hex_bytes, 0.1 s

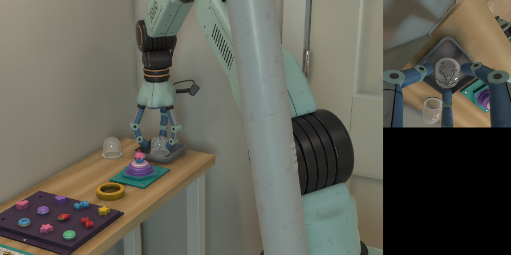R -83 541 1409, 1 100 0, -22 0 -98, 51, tips 0 -34 146, 29 17 146, -29 17 147. Base. Camera 581, 0 34 94, 100 1 0

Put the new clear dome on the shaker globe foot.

7B88077628067E479AA25800800800800800800800800800800800800
